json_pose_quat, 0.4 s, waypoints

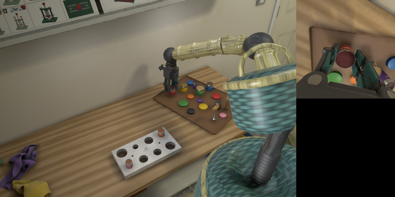R 916 -124 60, 1 0 -100, 30 -95 0, 46. Camera -194 346 949, 75 -21 -63, -32 -94 -7
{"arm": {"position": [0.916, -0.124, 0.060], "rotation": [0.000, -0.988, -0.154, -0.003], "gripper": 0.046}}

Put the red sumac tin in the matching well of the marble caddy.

{"arm": {"position": [0.861, -0.100, 0.109], "gripper": 0.037}}
